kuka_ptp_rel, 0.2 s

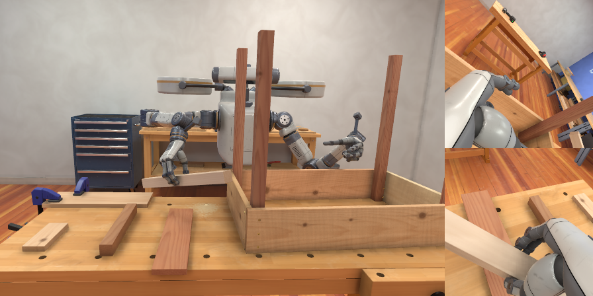R joints 98 71 -94 112 63 -71 99, 497 -271 158, 19 36 -91, 72 -69 -12, 31, tips 15 25 124, 23 71 125, 7 71 125, -10 43 56, -22 41 51. L joints 16 30 38 107 85 -79 52, 462 288 270, 33 -94 -8, -94 -34 9, 96, tips 15 12 123, 23 -106 124, 6 -106 125, -10 -40 66, -22 -39 60. Torso joints 580. Camera 1483 -189 468, -98 6 -20, 5 100 3

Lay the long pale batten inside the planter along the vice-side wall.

R: GRIP(15.5)
